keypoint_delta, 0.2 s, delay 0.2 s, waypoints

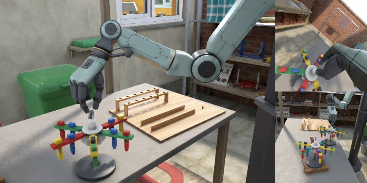R -163 332 769, -1 100 1, -67 0 -74, 7, tips 20 38 149, 21 75 150, 8 53 89, -13 48 80. Base. Camera 582, -1 34 94, 100 2 0

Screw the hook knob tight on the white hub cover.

R500501503484499509517499486t500500500m500500500r500500500 B500500500
